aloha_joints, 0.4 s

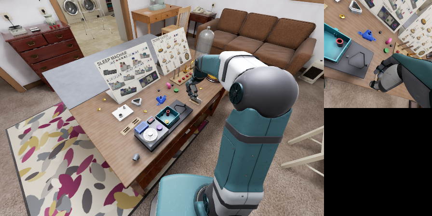R joints -7 20 97 47 -30, 571 56 133, -25 -33 -91, 78 49 -39, 22, tips 15 28 125, 21 66 125, 4 65 126. Torso joints 485. Base. Head 7 50. Camera 17 182 653, 64 8 -76, 12 -99 0
[-0.116, 0.349, 1.686, 0.828, -0.516, 0.23, 0.015, 0.028, 0.125, 0.021, 0.066, 0.125, 0.004, 0.065, 0.126, 0.485, 0.000, 0.000, 0.000, 0.118, 0.865]

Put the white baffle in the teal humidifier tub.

[-0.046, 0.323, 1.824, 0.526, -0.063, 0.22, 0.015, 0.028, 0.125, 0.021, 0.066, 0.125, 0.004, 0.065, 0.125, 0.485, 0.000, 0.000, 0.000, 0.120, 0.865]
